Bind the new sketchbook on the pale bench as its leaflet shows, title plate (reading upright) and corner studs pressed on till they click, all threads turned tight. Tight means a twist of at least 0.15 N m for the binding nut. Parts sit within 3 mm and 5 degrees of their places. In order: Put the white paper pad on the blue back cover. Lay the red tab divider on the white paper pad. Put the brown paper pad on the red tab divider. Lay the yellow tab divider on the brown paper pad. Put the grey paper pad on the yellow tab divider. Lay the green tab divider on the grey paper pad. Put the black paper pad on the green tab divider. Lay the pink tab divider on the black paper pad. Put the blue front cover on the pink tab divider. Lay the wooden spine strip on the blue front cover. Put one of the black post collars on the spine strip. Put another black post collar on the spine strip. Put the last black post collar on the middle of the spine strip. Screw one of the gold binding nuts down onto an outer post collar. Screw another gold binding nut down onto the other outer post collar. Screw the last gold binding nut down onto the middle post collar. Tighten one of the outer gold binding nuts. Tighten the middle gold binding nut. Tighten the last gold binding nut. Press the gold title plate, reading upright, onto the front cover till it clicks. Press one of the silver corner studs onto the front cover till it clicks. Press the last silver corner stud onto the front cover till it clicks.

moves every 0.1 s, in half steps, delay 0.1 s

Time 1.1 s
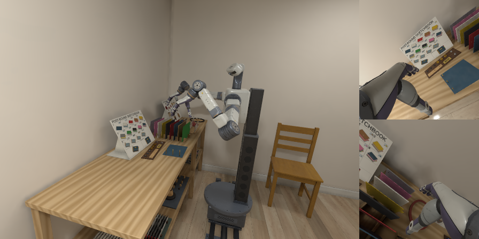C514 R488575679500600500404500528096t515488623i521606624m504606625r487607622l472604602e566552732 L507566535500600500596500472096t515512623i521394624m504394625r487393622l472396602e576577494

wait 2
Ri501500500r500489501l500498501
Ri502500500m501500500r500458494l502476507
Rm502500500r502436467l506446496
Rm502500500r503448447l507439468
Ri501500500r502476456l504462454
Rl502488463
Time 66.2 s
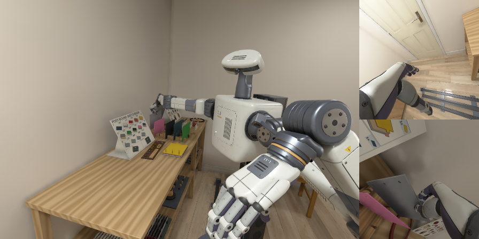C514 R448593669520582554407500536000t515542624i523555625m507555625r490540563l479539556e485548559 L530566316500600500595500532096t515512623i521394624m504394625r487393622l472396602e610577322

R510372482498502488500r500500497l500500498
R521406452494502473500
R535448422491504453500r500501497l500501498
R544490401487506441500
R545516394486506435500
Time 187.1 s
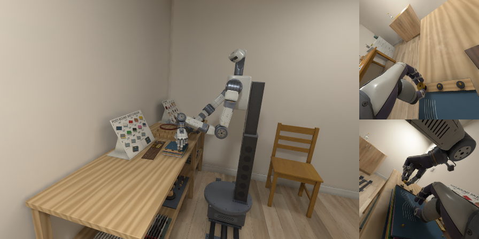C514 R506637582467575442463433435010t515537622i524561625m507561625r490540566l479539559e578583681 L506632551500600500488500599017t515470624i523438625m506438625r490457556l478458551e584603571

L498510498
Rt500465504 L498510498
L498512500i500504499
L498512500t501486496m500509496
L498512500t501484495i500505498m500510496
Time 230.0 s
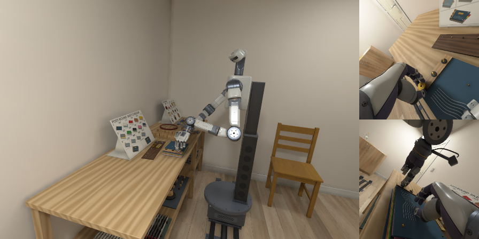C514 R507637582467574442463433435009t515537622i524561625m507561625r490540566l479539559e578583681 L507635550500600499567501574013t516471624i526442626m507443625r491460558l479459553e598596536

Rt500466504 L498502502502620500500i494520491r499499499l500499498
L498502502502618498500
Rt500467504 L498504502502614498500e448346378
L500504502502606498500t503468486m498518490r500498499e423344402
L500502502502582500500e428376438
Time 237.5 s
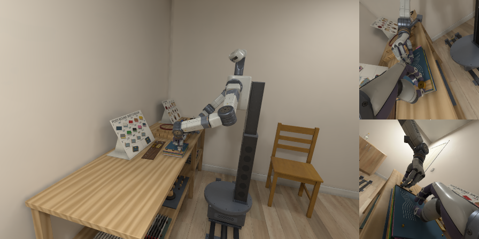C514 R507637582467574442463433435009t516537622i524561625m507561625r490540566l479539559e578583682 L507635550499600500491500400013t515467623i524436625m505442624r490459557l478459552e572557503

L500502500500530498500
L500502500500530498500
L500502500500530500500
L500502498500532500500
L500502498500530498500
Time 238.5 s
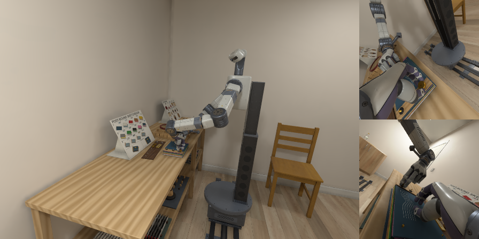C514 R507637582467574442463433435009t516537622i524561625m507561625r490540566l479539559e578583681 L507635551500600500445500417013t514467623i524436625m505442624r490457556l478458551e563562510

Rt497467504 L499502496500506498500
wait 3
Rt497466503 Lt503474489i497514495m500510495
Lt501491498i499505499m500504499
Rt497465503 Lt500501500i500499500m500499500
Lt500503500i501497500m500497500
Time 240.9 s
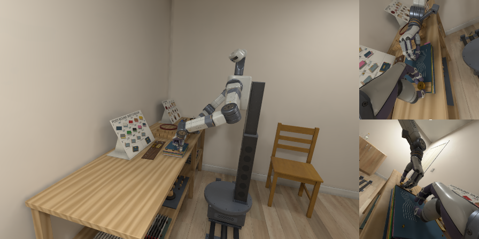C514 R507637582467574442463433435010t515537622i524561625m507561625r490540566l479539559e578583681 L508635550500600500521500402020t515470624i524436626m506435625r490459566l479461560e577552499

Rt497465503 Lt504467485i498517494m499517493r500500497l501500497
Lt504466485i498517494l501500497
Rt498465503 Lt503475490i498514495m499509496r500500497l501500497
Lt503474489i497514495m500509496r500500497
Lt504470487i497516494m500511495l500500498
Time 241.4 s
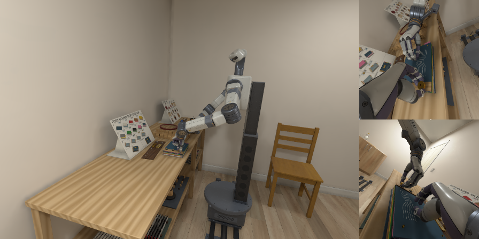C514 R507637582467574442463433435010t515537622i524561625m507561625r490540566l479539559e578583681 L508635550500600500521500402015t514468624i524437625m505440624r490459562l479461556e577552499

Lt505467484i497518493m500512494r500500497l500500498
Lt505465483i497519493m500513494l500500498
L498502500500506500500r500499497l500499498
L498502500500516500500m499513494l500499498
Rt498466503 L498502502500526500500
L498502502500530500500i496519492r499499498l500499499
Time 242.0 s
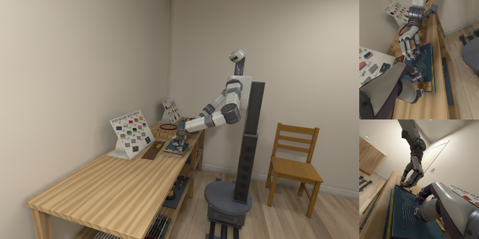C514 R507637582467574442463433435010t515537622i524561625m507561625r490540566l479539559e578583681 L508635550500600500517500401014t515468624i525437625m507440624r490459558l479460552e576553499

L498502500500530500500
L498502500500530498500
L498502500500530498500
Rt498467504 L498502500500530498500t501466483r500499500l500499499
L500502502500530500500
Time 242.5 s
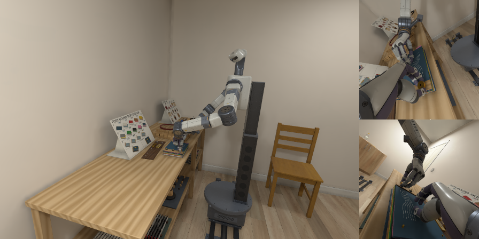C514 R507637582467574442463433435010t516537622i524561625m507561625r490540566l479539559e578583681 L508635550500600500492500400013t518467624i524437625m505441623r490458556l478459551e573557502

L500502502500530500500
Rt498467504 L500502500500530500500t499466483i497520492
L500502500500532498500
L500502500500532498500t498467483
L500502500500530498500
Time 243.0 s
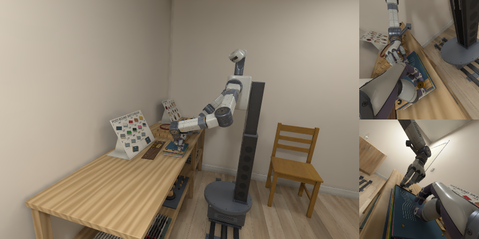C514 R507637582467574442463433435009t516537622i524561625m507561625r490540566l479539559e578583682 L508635550499600500468500405013t518467623i524437625m505441623r490457556l478458550e568560506

L500502500500524498500
Lt498467484
L500502500500506500500
hold
hold
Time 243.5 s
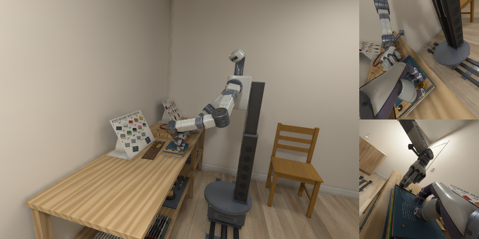C514 R507637582467574442463433435009t516537622i524561625m507561625r490540566l479539559e578583682 L508635550500600500454500411013t517467623i524437625m505441623r490457556l478458550e565561508

Rt497467503 Lt497466484m501511495
Rt497466503
hold
Lt498474489i498514495m500509496
Lt500491498i499505499m500504499
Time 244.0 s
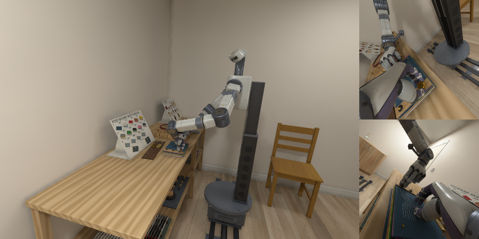C514 R507637582467574442463433435009t516537622i524561625m507561625r490540566l479539559e578583681 L508635550499600500453500412014t515468623i524437625m506440624r490457556l478458550e565561508

Lt502501500i500498500m500499500
Rt497467504 Lt502503500i499496500m500497500
Lt501503500i499495500m500496500
Li500497500
Lt500501500i500501500
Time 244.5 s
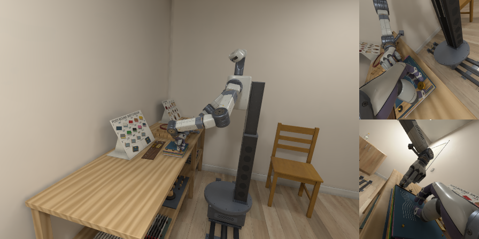C514 R507637582467574442463433435009t516537622i524561625m507561625r490540566l479539559e578583681 L508635550500600500453500412021t516472624i524434625m505437624r490457556l478458550e565561508

Li500502500
Lt500501500i500501500r500501502l500501501
Lm500498500r500501504l501502505
Lt499501500i500499500m501498501l500501504
Rt497466503 Lm501498501r500501506l501502504
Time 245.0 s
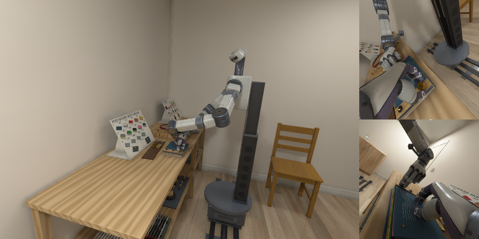C514 R507637582467574442463433435009t516537622i524561625m507561625r490540566l479539559e578583681 L508635550500600500453500412023t516473624i524434625m505435624r490458559l478460553e565561508

L496504499500480498500l501501504
L496504499500444498500r500501504l501501504
L497504496500412500500r500501503e554460454
L499502496500400500500r500500502l500500502
L498500498500400500500r500500501
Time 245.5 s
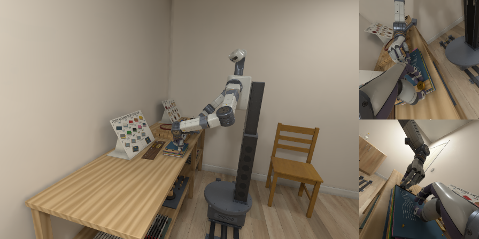C514 R507637582467574442463433435009t516537622i524561625m507561625r490540566l479539559e578583681 L508635550500600499492499400025t515473624i524433625m506433625r490460565l479461559e571558504

L496502501500400502500
L496502501502420502500t500496500i500504500m500505500
L496502501502456502500
Li500504500m500505500
Lt500501500i499500500m500501500
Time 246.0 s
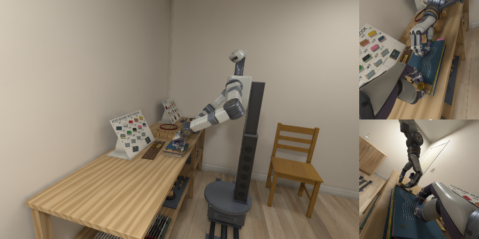C514 R507637582467574442463433435009t515537622i524561625m507561625r490540566l479539559e578583681 L508635550500600500551500414019t515471624i524436625m506437626r490460566l478461559e579545495

Lt501487496i499506498m500506497r500500499l501500499
Lt503472490i498513496m499513494r500500497l501500497
Lt504463483i498518493m499517491
Lt505465484r500500497l501500497
Li497519493m499517492r500500497l501499497
Lt505465484
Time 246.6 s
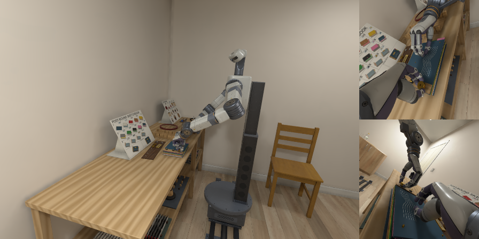C514 R507637582467574442463433435009t515537622i524561625m507561625r490540566l479539559e578583681 L508635550500600500551500414014t515468623i524437625m506439624r490460562l479461556e579545495

Rt498466503 Lt505465483r500500497l500500498
L498502500r500499497l500500498
hold
Rt498466504 L498502500500502500500
L498502500500510500500i497520492r500499498l500499499
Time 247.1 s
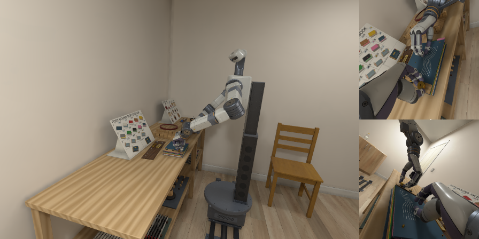C514 R507637582467574442463433435010t515537622i524561625m507561625r490540566l479539559e578583681 L508635550500600500551500414014t514468624i524437625m505440624r490459558l479460553e579545495

L498502500500520498500
L498502500500528498500
L498502500500530498500r499499499l500499499
L498502500502530500500
L496502501502530500500
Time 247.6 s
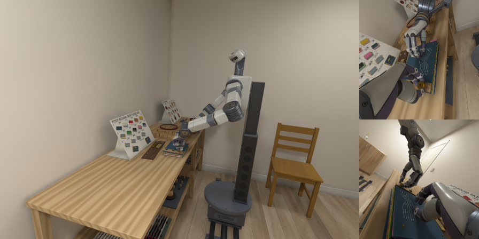C514 R507637582467574442463433435009t515537622i524561625m507561625r490540566l479539559e578583682 L508635550500600500534500406012t516467623i526439625m504441624r490458557l478459551e579549497

L498502500500530500500
L498502502500530498500
L498502502500530498500
L498502502500530498500t499466483m501513493r500499499
L500502500500530500500
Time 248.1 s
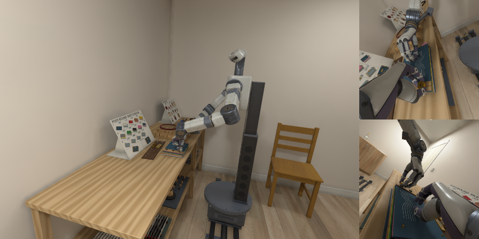C514 R507637582467574442463433435009t516537622i524561625m507561625r490540566l479539559e578583682 L508635550500600500510500400012t520467623i526438625m504443624r490457556l478459551e576554500

L500502500500528500500
L500502500500522498500
L500502500500516498500t497466484
L500502500500512498500
L500502500500510500500
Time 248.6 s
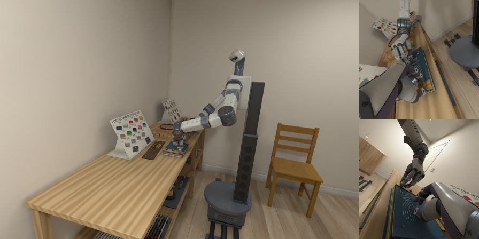C514 R507637582467574442463433435009t516537622i524561625m507561625r490540566l479539559e578583682 L508635550500600500491500400012t519467623i526438625m504442624r490457556l478459551e573557502

L500502500500510500500
L500502500500510500500t496466483
hold
hold
hold
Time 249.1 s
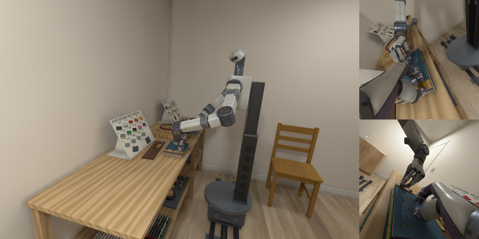C514 R507637582467574442463433435009t516537622i524561625m507561625r490540566l479539559e578583682 L508635550499600500484500401012t518467623i526438625m504442624r490457556l478459551e571558503

hold
Lt497474489i496515494m501511495
Lt499491497i498505498m501504498
Lt500501500i500499500m500499500
Lt500503500i500497500m500497500
Lt500504500i501495500m499495500
hold
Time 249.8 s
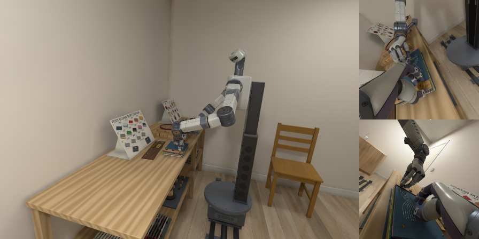C514 R507637582467574442463433435009t516537622i524561625m507561625r490540566l479539559e578583682 L508635550500600500484500401018t518471624i525436625m504439625r490457556l478459551e571558503

Li500498500
Lt499501500i499500500m501498500r500502502l500501501
Lt498501500m502498500r500501504l500501503
Rt497465503 Li498500500r500502507l501503504
Lt499501501m502498501l501501505
Lt499500501r500500504
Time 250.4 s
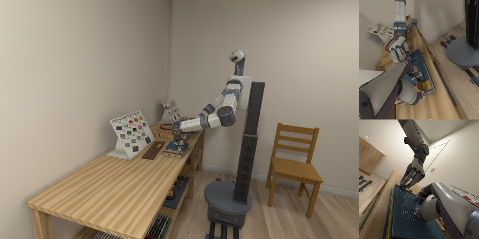C514 R507637582467574442463433435009t516537622i524561625m507561625r490540566l479539559e578583681 L508635550500600500484500401024t516473624i525433625m505434625r490459560l478460554e572558503

Lr500500502l500500503
Lr500500502
L498502498500478498500l500500502
L498504498500440498500r500500502e530464471
L498504498500412500500r500501501
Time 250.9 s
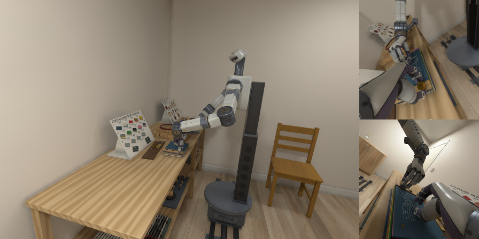C514 R507637582467574442463433435010t516537622i524561625m507561625r490540566l479539559e578583681 L508635550500600500489500401025t515473625i524433625m506433625r490459565l478461558e572557503

L498502498500404500500r500501501l501500501
L496500501500418502500t500494500i500504501m500505500
L496500501502452502500
L496502501502482500500t500494500i500505500m500506500
Lt500500499i500507499m500500499
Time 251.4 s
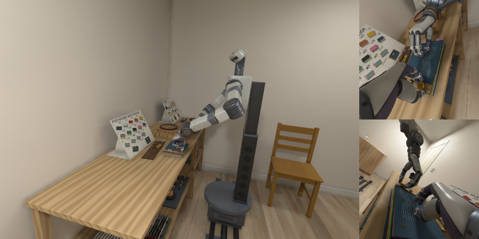C514 R507637582467574442463433435009t515537622i524561625m507561625r490540566l479539559e578583681 L508635550500600500552500414020t515470625i524435626m506435626r490460566l479461560e578544495

L496504499500500500500t500493498i500504499m500504498
Lt502478493i498510497m499510496r500499498l500500498
Lt503469488i497514495m499515494r500500497
Ll501500497
Lr500500497
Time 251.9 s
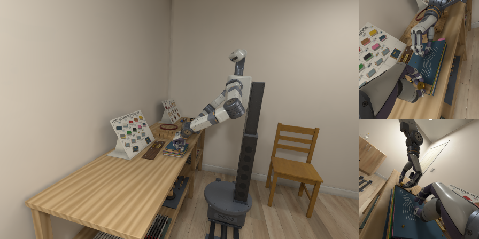C514 R507637582467574442463433435010t515537622i524561625m507561625r490540566l479539559e578583681 L508635550500600500553500415015t515468624i524438626m506437625r490460564l479461558e579544495

Rt498465503 Li498514495r500500497l501499497
Lt503470487i497515494m500514493
Lt503467485i497517493m500516493r500500497l500500498
Lt503465484i497518493m500517492l500500498
Lm499517492r500499497l500500498
L496502501500508500500t504463482i496518493m498518492l500499498
L498502500500520500500t504461480i495518492m498518491r500499498l500499498
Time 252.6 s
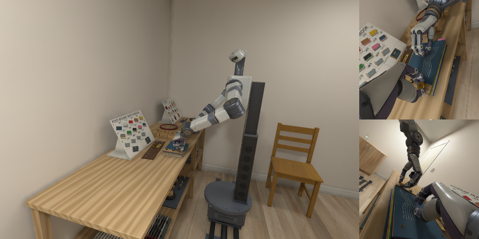C514 R507637582467574442463433435010t515537622i524561625m507561625r490540566l479539559e578583681 L508635550500600500553500415015t516468625i525439625m507437625r490460559l479460553e579544495

L496502501500528498500i495519492r500499498
Rt498466503 L496502501500530498500t503462481m501516492l500499499
L496502501500530500500
L498502500500530500500i497521491r499498499
L498502500500530500500
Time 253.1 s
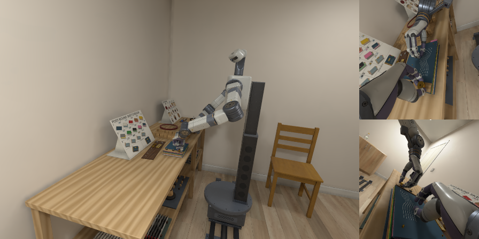C514 R507637582467574442463433435010t515537622i524561625m507561625r490540566l479539559e578583682 L508635550500600500535500406014t518467624i523437626m505439625r490458556l478459551e578549497

Rt498466504 L498502500500530498500
L496502501500530498500t498464482i499520492m500515493
L496502499500530498500
L498502498500530500500t497462481i499521492m499515493
L498504498500530500500t496462481
